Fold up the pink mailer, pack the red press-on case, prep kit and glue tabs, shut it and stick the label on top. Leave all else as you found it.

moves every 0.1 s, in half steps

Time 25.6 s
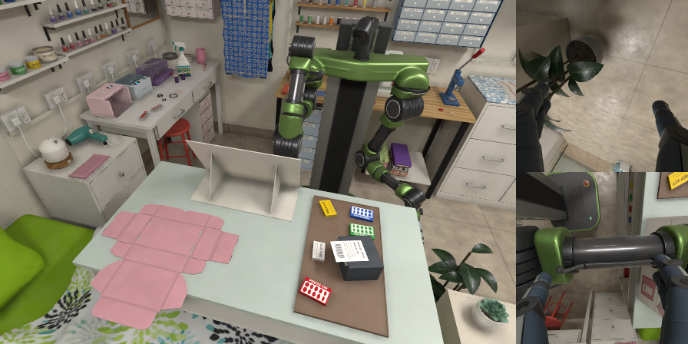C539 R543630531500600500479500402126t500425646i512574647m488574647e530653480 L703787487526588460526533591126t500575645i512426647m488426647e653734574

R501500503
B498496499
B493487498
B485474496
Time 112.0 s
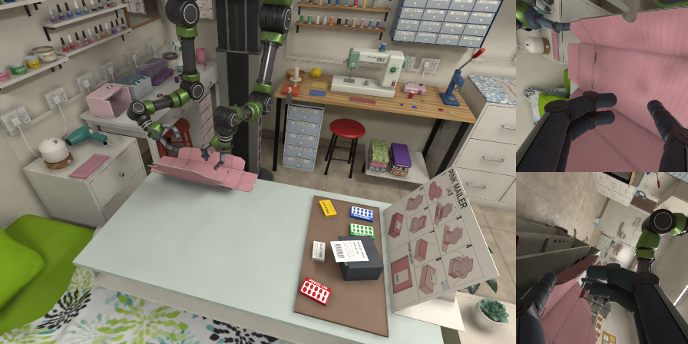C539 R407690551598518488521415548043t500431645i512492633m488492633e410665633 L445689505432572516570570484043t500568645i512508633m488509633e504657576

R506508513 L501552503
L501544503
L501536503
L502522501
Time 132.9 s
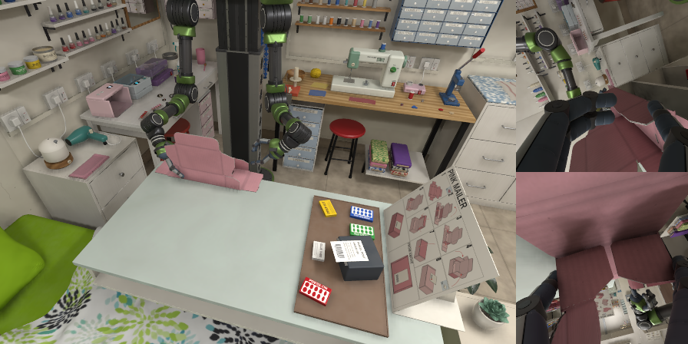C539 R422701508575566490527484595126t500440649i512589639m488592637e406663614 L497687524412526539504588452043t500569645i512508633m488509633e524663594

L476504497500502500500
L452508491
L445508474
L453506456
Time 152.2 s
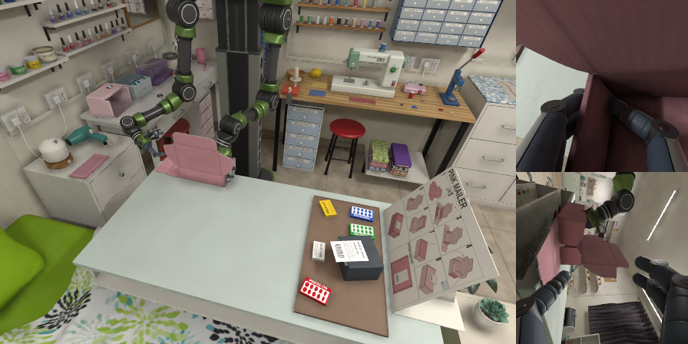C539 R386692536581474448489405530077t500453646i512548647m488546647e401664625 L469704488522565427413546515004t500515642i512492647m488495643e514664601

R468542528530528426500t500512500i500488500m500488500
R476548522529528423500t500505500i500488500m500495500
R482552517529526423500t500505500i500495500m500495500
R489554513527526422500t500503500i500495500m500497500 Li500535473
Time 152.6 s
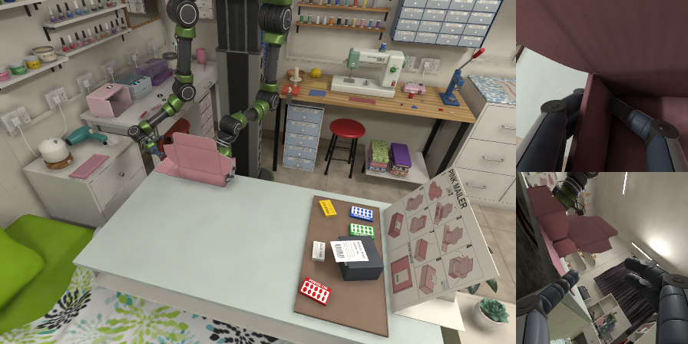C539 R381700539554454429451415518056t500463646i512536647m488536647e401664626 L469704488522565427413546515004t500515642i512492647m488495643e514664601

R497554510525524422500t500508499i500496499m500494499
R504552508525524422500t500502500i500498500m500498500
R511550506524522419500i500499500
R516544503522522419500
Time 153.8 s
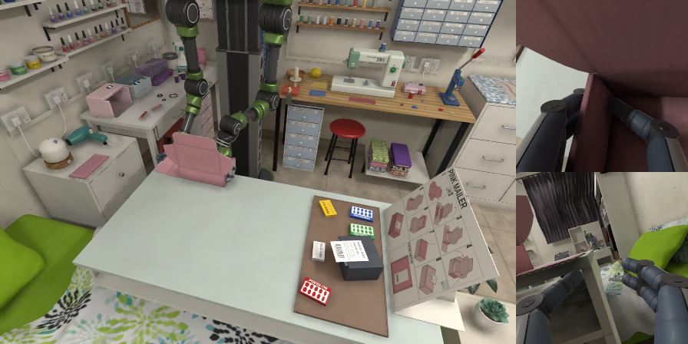C539 R387718539460481410410525535050t500466646i512533647m488533647e415665642 L469704488522565427413546515004t500515642i512492647m488496643e514664601

R510500501
hold
hold
hold
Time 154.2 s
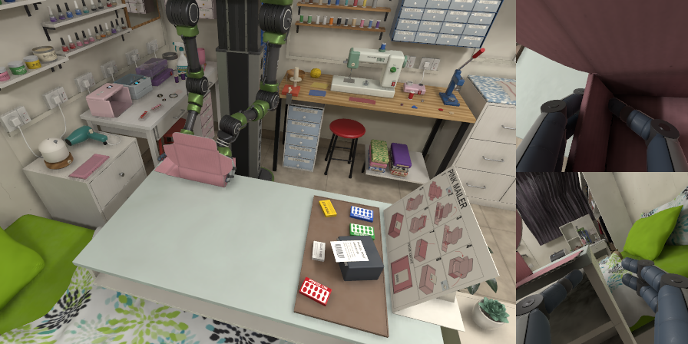C539 R388719539456487411414534538050t500466646i512533647m488533647e415664646 L469704488522565427413546515004t500515642i512492647m488496643e514664601

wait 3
R499498502
hold
hold
R500498500500502500500
hold
hold
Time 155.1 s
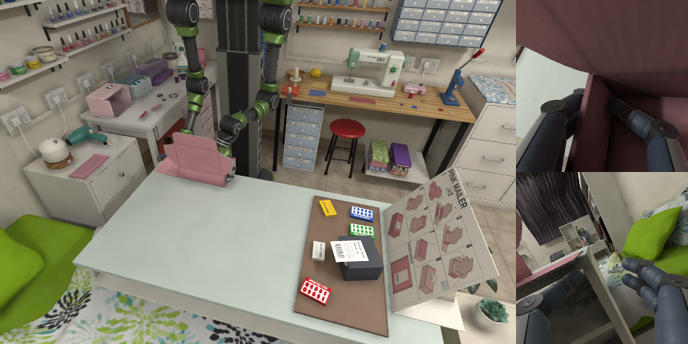C539 R388718539456487411414534538050t500466646i512533647m488533647e415664646 L469704488522565427413546515004t500515642i512492647m488496643e514664601

hold
R501478503496498501500
R504456501491496501500
R504440499487490502500
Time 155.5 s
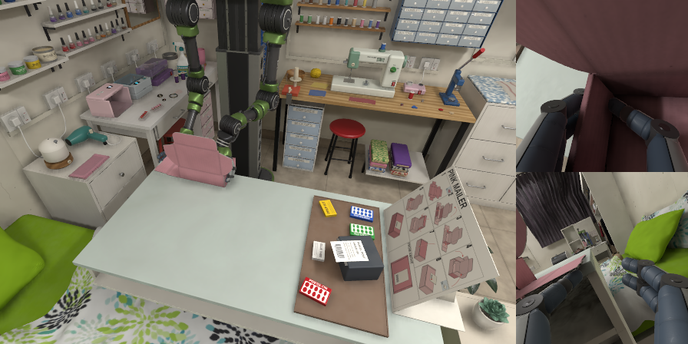C539 R388714538457485411413535536050t500466646i512533647m488533647e416664647 L469704488522565427413546515004t500515642i512492647m488496643e514664601

R508438494486482504500
R507438490487470506500
R509438484493458510500
R514442481501454511500t500499500
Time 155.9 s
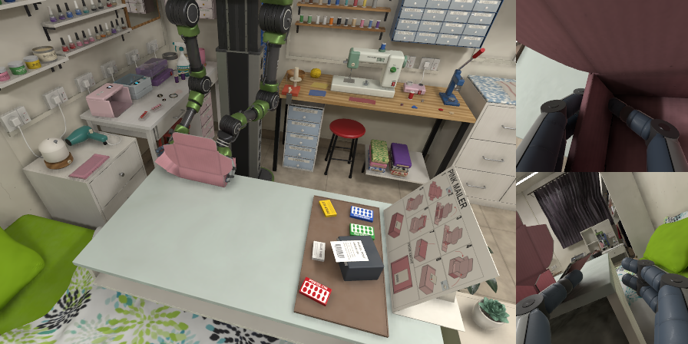C539 R390703536475477406407533517049t500466646i512533647m488533647e418664648 L469704488522565427413546515004t500515642i512492647m488496643e514664601

R519446479510454509500
R524448476515456507500
R527450473517460505500
R532454470518468504500
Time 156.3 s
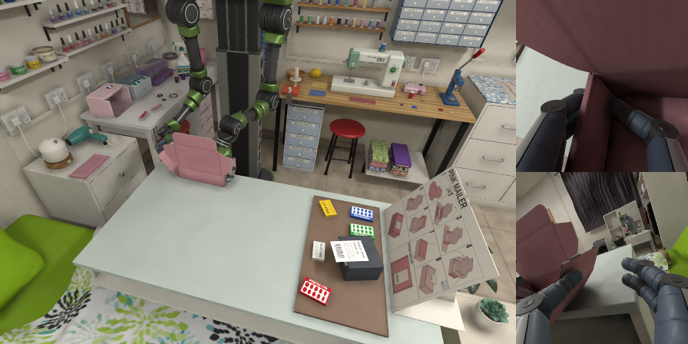C539 R395695532500485401404528496050t500466646i512533647m488533647e420664647 L469704488522565427413546515004t500515642i512492647m488495643e514664601

R537460470520474502500
R542466467520478502500
R543470465520482502500
R546474462522486503500
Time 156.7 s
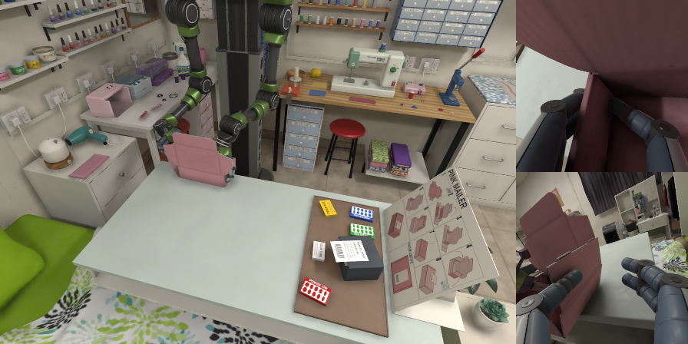C539 R402690526513497401405528487050t500466646i512533647m488533647e419664647 L469704488522565427413546515004t500515642i512492647m488496643e514664601

R546478460525492502500t500499500
R547484458527496502500
R546490456529500503500
R544496453533508502500
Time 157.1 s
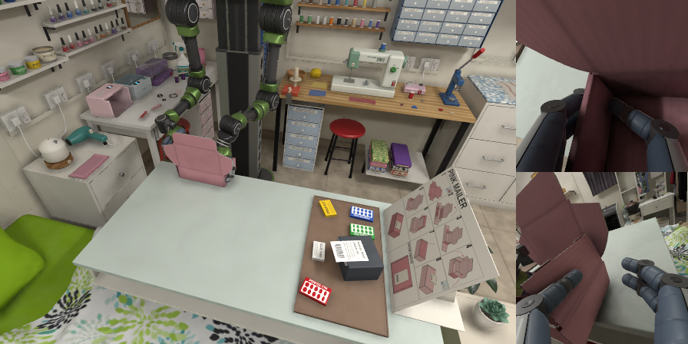C539 R410688518515514402405529489050t500466645i512533647m488533647e417664648 L469704488522565427413546515004t500515642i512492647m488496643e514664601

R544500453537514501500
R542506455540518498500t500498500
R538512453543518497500
R534522452546516494500
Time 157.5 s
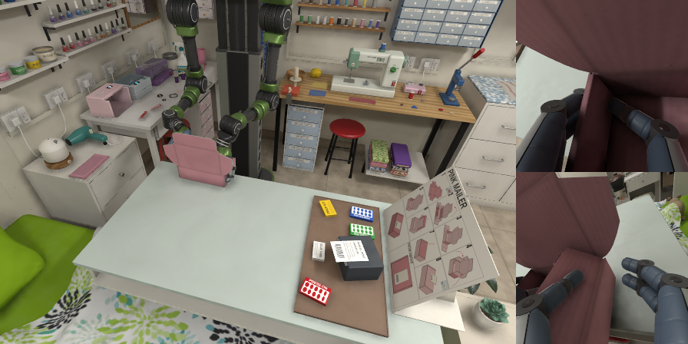C539 R416690510506537407405530506049t500467645i512533647m488533647e414664647 L469704488522565427413546515004t500515642i512492647m488496643e514664601

R530530453549516492500
R526536458549516492500t500497500
R522540465546518494500
R513530479533512496500t500499500
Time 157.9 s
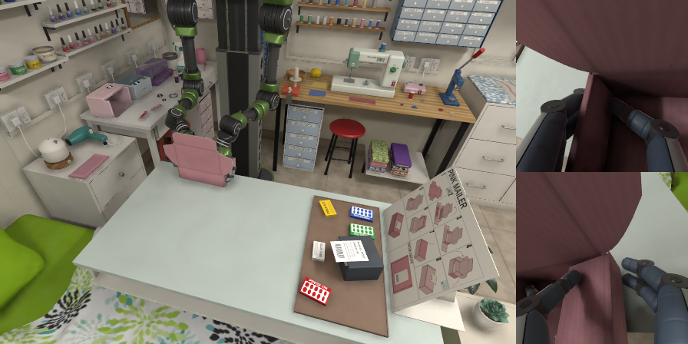C539 R421696503500561421408530523052t500464645i512533647m488533647e411665639 L469704488522565427413546515004t500515642i512493647m488496643e514664601

hold
Rt500501500
hold
Rt500502501
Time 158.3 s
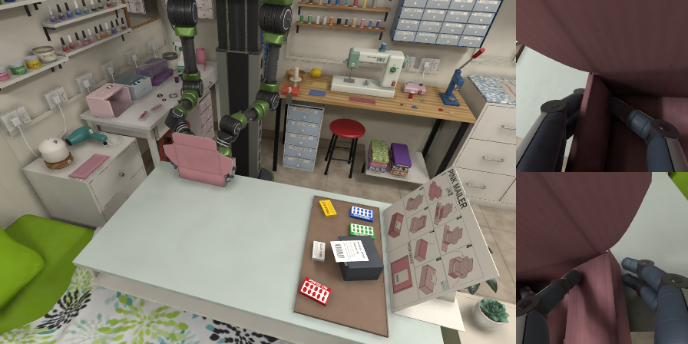C539 R421698503499565424408530526052t500464645i512533647m488533647e411665636 L469704488522565427413546515004t500515642i512493647m488496643e514664601

hold
R500502500501500503500t500499500i500495500m500495500
R501508498507500504500t500499500
R501514498510500507500i500495500m500495500
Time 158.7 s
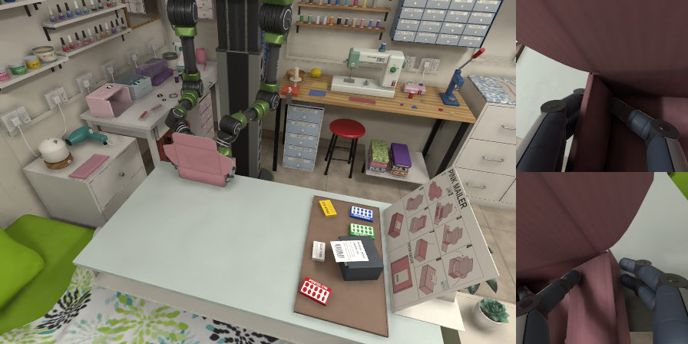C539 R421698502498566425408528527049t500464646i512529647m488529647e411665635 L469704488522565427413546515004t500515642i512493647m488496643e514664601

R501518498512500508500i500495500m500495500
R500518500510500509500i500495500m500495500
R500516500507500511500i500495500m500499500
R497514501505498512500i500495500
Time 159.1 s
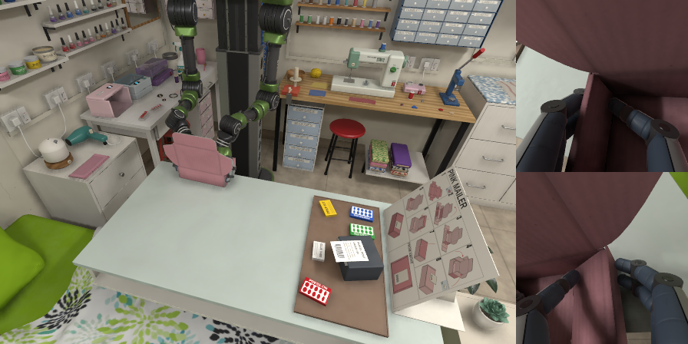C539 R421701502495570429406521528045t500463646i512524647m488527647e411665633 L469704488522565427413546515004t500515642i512493647m488496643e514664601

R497514501505500512500i500495500m500501500
R495512503505500512500i500495500
R495510503503500509500i500495500
R495506503503500509500t500507499i500496499m500495499
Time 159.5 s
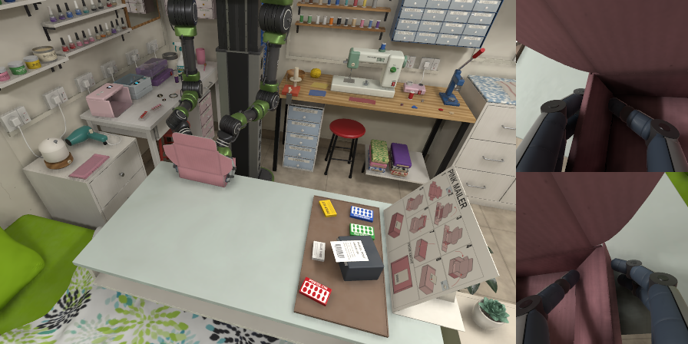C539 R420703502491571430405515528043t500463646i512519647m488527647e411665633 L469704488522565427413546515004t500515642i512493647m488496643e514664601

R495506503503500509500t500519496i500490496m500486496
R495504503t500529491i500483493m500479493
R495502503499500504500t500528490i500481492m500480493
R497500503t500520493i500478492m500482494
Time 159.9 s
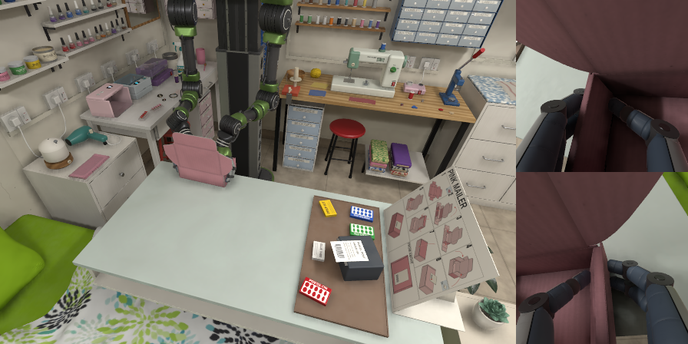C539 R419704503488571431405511528017t500480642i512513644m488515643e411665633 L469704488522565427413546515004t500515642i512493647m488496643e514664601

R499500504496500499500i500477491m500482494
R499500504495500494500t500518494m500482494
R499500502495500490500
R499500502494500486500t500520492
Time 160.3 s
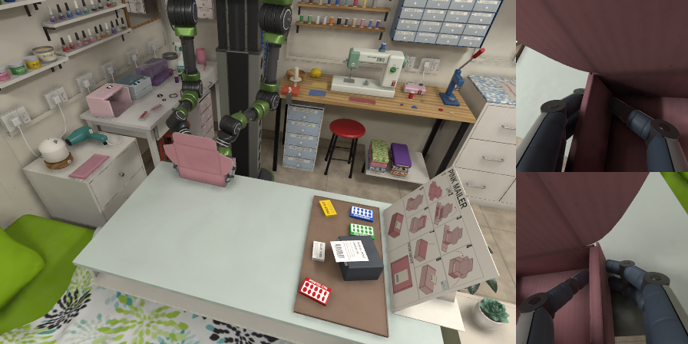C539 R418704503490570429405515528016t500478643i512511645m488513644e411665634 L469704488522565427413546515004t500515642i512493647m488496643e514664601

R499498502495500482500
R499498502493500481500
R500498500493498481500
R502496501495498484500
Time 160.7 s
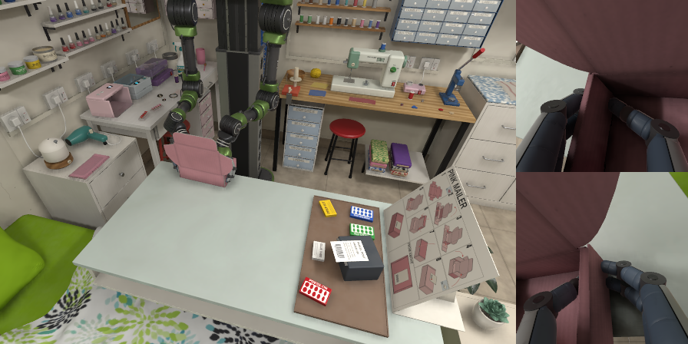C539 R418704503497568427407526528005t500486641i512506644m488510643e411665635 L469704488522565427413546515004t500515642i512492647m488495643e514664601

Rt500516494i500481491m500481492
R504494499497500495500
hold
Ri500482491
Rm500481491
R505494497 L497500503500502500500
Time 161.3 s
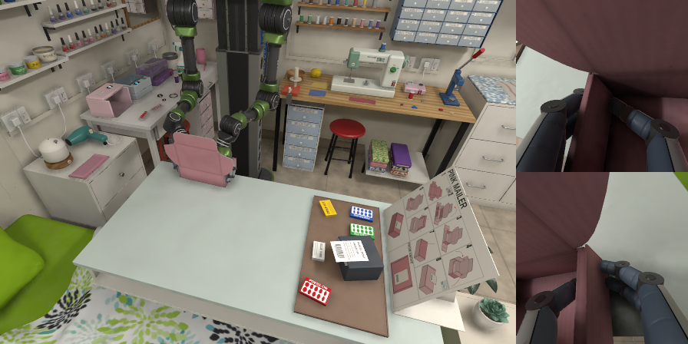C539 R418704503499568427408528527005t500485642i512505644m488509644e411665635 L469704488522565427413547515004t500515642i512492647m488495643e514664601

R506480495500500506500 L503484499502504513500
R507466490503500516500 L506470494504506527500
R513460473504498520500 L514462477505506531500
R518464455503496518500 L520464462504504527500
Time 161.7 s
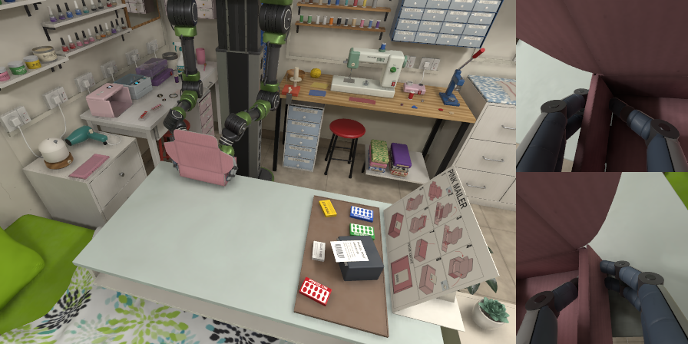C539 R418701502494569428406521528004t500485642i512505644m488508644e411665633 L470700486513568428408535517004t500516643i512494646m488496642e515664602

R524470436502494513500 L525470447503500522500
R529474423503492511500 L528476438503498518500t500489497m500513492
R531476415503492509500 L531480434503498518500
R533478416503492509500 L532480433503498518500
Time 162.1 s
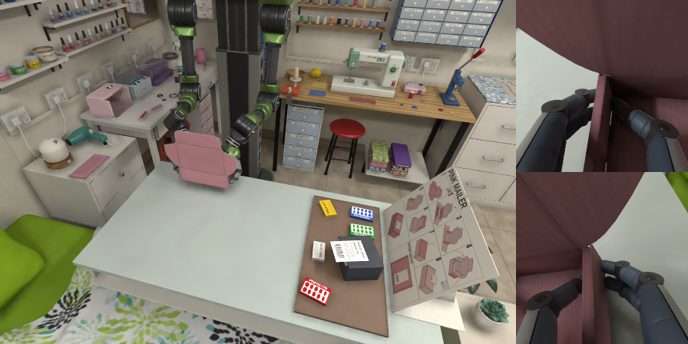C539 R422697490492570429404514524004t500485642i512505644m488508644e411664620 L475696476504571430404523517004t500517643i512495645m488496642e514663594

R535478417503492511500 L534478433503498518500
R535478417501490511500 L532478433503498518500
R533476416501490511500 L532478433503498518500t500488496i500530477m500512493
R533478416503490511500i500480490 L532480433502498520500
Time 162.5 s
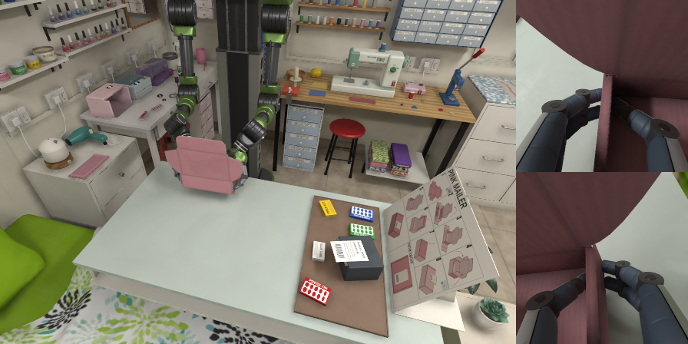C539 R427694475490570429402507520004t500486642i512506645m488507644e412661605 L481693464497573432402512516004t500517643i512496644m488497642e514661584

R533478416503492511500 L532478433502498520500
R534478420503492509500 L531480436501498517500
R524482445502494507500 L520484456500498513500
Rt500514494i500479488 L509490478
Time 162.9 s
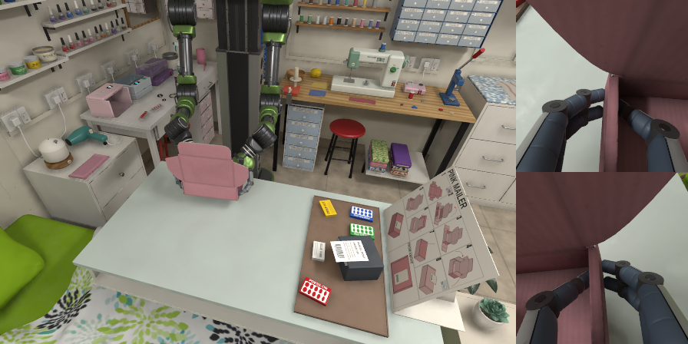C539 R432691462489570430401501516004t500486642i512506645m488507643e414654590 L486691453491573432401501515004t500518644i512497644m488497641e516658575

hold
hold
hold
Lt500486495i500528479m500511494
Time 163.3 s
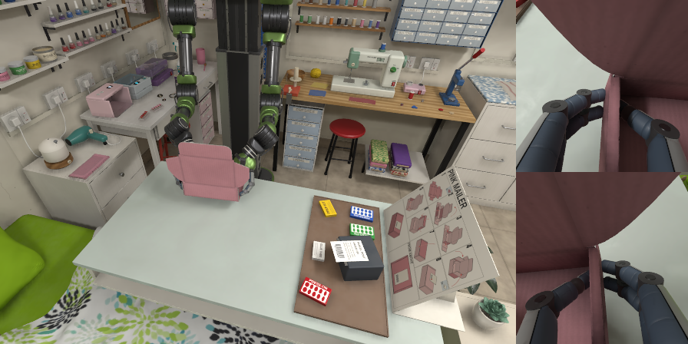C539 R432690461489570430401500516004t500486642i512506645m488506643e414654589 L486690453490573432401500515003t500518644i512498643m488497641e516657574

B501502499
B503509497
B507519493
L500498500 B511529489
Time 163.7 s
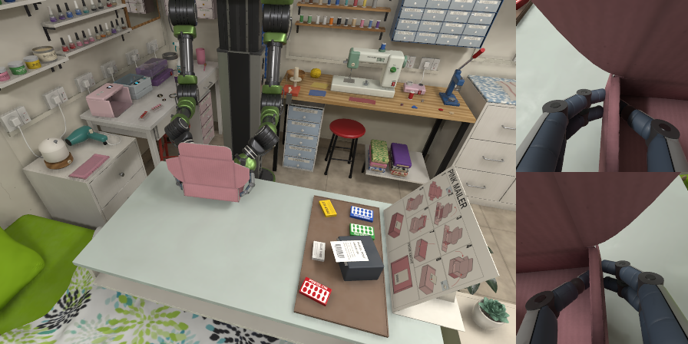C539 R433690460489570430401501517004t500486642i512506645m488506643e417654588 L487690451490573432401501515003t500518644i512498643m488497641e519657571

R511498497 B514538486
Rt500514495m500483490 B517546483
B520552480
B522557478
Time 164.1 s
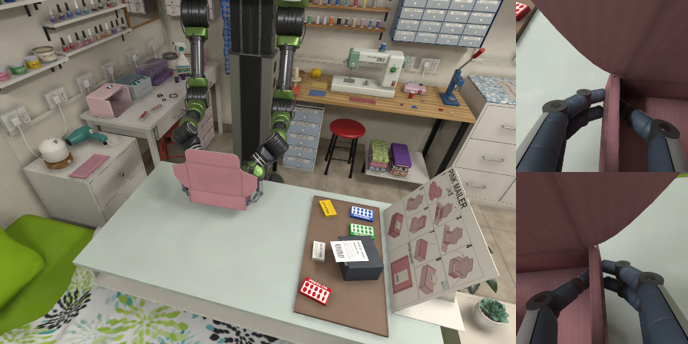C539 R441690450485570431402500521004t500485642i512506645m488506643e431654579 L495690439486573433402500520003t500518644i512498643m488497641e532657558

B523561477
B524564475
B525564475
B525564475
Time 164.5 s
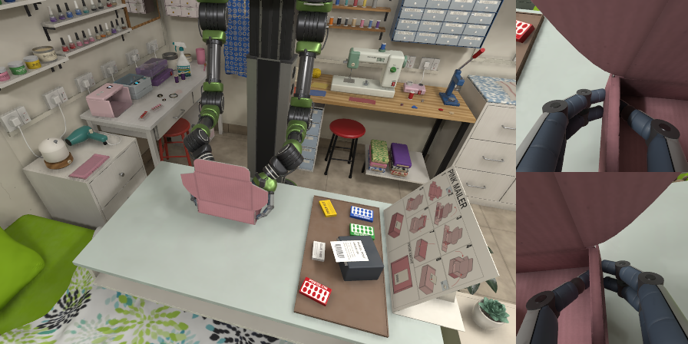C539 R451690437480570432404500528004t500485642i512506645m488506643e451654567 L504690422481573434404500527003t500518644i512498643m488497641e550657538

B524562477
B522558478
B520552480
B517546482
